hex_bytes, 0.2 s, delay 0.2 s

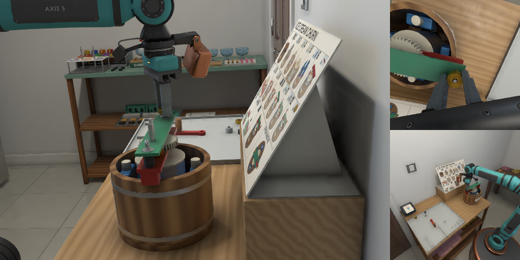R -86 252 915, 0 100 0, -38 0 92, 25. Camera 1284, -2 32 95, 100 7 0

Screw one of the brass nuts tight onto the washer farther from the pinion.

80180180080D7EBD2AFFE
